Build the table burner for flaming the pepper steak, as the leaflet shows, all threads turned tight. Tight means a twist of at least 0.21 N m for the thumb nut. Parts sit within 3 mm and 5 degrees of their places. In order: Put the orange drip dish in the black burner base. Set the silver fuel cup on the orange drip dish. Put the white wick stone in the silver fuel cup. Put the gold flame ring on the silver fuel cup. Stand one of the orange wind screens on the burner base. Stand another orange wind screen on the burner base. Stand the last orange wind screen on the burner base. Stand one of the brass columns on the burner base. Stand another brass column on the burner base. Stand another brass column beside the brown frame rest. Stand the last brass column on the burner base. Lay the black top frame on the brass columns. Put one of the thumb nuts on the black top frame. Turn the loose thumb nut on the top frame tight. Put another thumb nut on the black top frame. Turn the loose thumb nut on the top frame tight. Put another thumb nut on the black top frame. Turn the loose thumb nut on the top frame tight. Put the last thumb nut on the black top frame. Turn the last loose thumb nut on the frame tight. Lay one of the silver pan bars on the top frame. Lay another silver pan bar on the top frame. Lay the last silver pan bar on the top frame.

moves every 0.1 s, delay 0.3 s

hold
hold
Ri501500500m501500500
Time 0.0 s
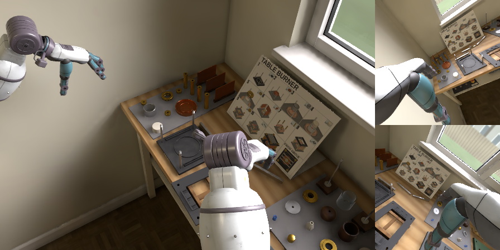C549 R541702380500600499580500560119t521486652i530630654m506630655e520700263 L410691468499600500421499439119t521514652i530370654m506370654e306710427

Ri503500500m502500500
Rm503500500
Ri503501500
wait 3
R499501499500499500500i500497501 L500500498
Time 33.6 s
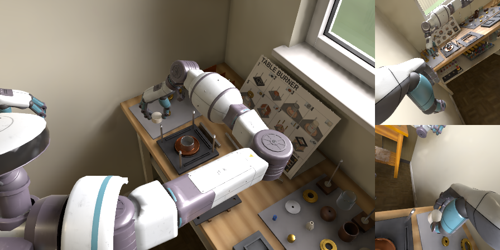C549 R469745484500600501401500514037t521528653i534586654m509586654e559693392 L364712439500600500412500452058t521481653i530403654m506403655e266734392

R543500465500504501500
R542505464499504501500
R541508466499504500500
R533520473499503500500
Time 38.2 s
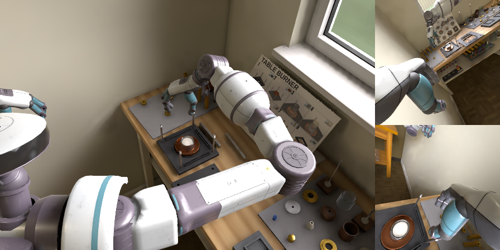C549 R491740486500600499404500529067t522515653i533602655m509602654e565690383 L364712439500600500412500452058t521481653i530403654m506403655e266734392

R482509556501503500500e468505544
R482510555501503500500e465507544
R483510555501504499500e463505542
R484513553502504499500e462506539
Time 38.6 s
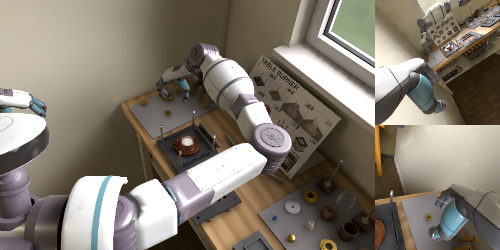C549 R484743508500600499406500533067t522514653i533602655m509602654e553693401 L364712439500600500412500452058t521481653i530403654m506403655e266734392

R486525546e463510534
R489535536501502500500e468513526
R494537521
R498530509501501499500
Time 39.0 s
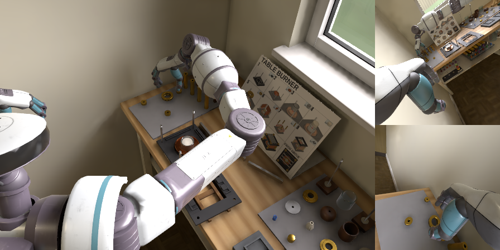C549 R478748529500600499407500537068t522514653i533602655m509602654e537696418 L364712439500600500412500452058t521481653i530403654m506403655e266734392

R501517502
hold
hold
hold
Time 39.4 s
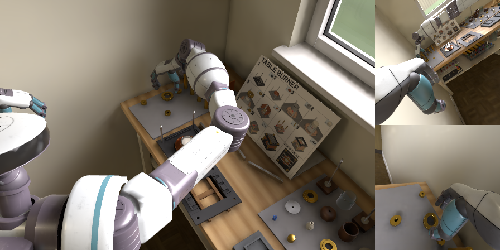C549 R476760535500600499408501538068t522514653i533602655m509602654e531700422 L364712439500600500412500452058t521481653i530403654m506403655e266734392

hold
hold
hold
R501507500
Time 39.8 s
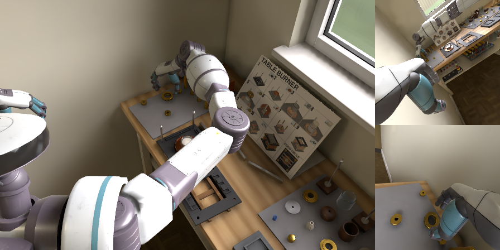C549 R476760535501600500408501538068t522514653i533602655m509602654e531700422 L364712439500600500412500452058t521481653i530403654m506403655e266734392

R502514500
R502520500
R501519500
R500516500
R500512500
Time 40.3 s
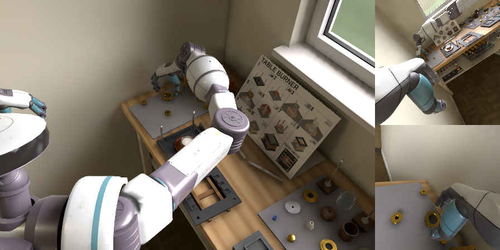C549 R477764535501600500408501538068t522514653i533602655m509602654e531703421 L364712438500600500412500452058t521481653i530403654m506403655e266734392

R500505500
hold
hold
hold
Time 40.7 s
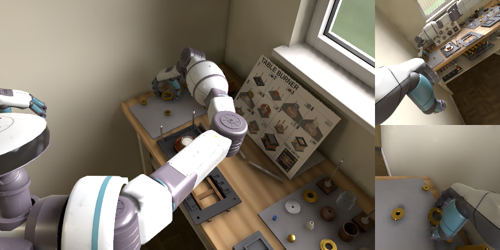C549 R477770535500600500408500538067t522514653i533602655m509602654e530705421 L364712439500600500412500452058t521481653i530403654m506403655e266734392

R500501500
R500502500
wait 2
R500500500500500500500
R500498500t500503500i501499500m500498500
Rt500506500i500495500m500495500
Ri500495500
Rt500504500i500495500m500495500
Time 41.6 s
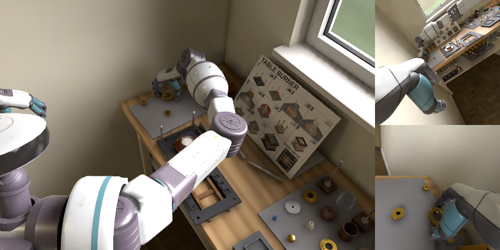C549 R477770535500600500408500538067t522514653i534602655m509602654e530705421 L364712439500600500412500452058t521481653i530403654m506403655e266734392

Rt499504500i500495500m500495500
Ri500495500m500495500
Rt500503500i500495500m500495500
Rt500503500i500495500m500495500
